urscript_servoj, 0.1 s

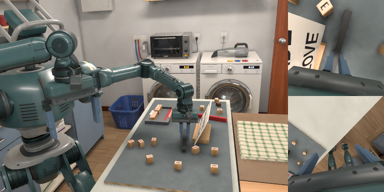R joints 126 13 -103 71 -55 98 -124, 479 -44 1174, 0 0 -100, 0 -100 0, 110. L joints 96 90 -106 101 89 -81 -39, 360 500 890, -1 -1 -100, -77 -64 1, 15. Torso joints 377. Base. Camera 1075 -293 1456, -74 59 -33, 64 76 -7
servoj([2.2048, 0.2270, -1.8016, 1.2346, -0.9664, 1.7098, -2.1639]) # right
rq_move(0) # right
servoj([1.6789, 1.5777, -1.8467, 1.7689, 1.5490, -1.4145, -0.6858]) # left
rq_move(220) # left
set_torso([0.377])
set_base([0.000, 0.000, 0.0000])

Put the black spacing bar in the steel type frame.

servoj([2.2050, 0.2276, -1.8015, 1.2355, -0.9664, 1.7096, -2.1637]) # right
servoj([1.7086, 1.5886, -1.7990, 1.7802, 1.5618, -1.4904, -0.6861]) # left
rq_move(233) # left
set_base([0.000, 0.000, 0.0001])
